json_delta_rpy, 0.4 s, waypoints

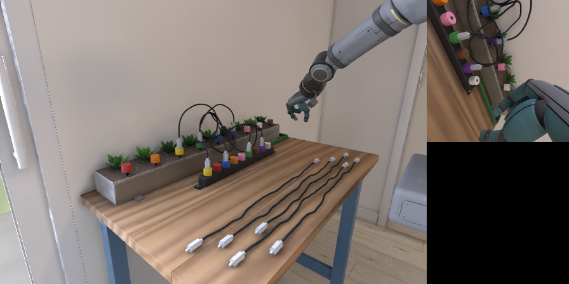R 486 -45 170, -6 -52 -85, 100 -8 -3, 13, tips 13 21 104, 13 58 105, 6 36 62. Base. Camera 128 773 354, 65 -70 -30, -73 -68 -1

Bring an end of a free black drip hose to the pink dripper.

{"arm": {"position": {"x": -45.3, "y": -54.0, "z": -128.2}, "rotation": {"roll": -13.4, "pitch": 1.7, "yaw": 4.6}, "thumb": {"thumb_x": 0.0, "thumb_y": -0.5, "thumb_z": 0.1}, "index": {"index_x": 0.1, "index_y": 0.0, "index_z": 0.0}, "middle": {"middle_x": 0.0, "middle_y": 0.3, "middle_z": -0.2}}}
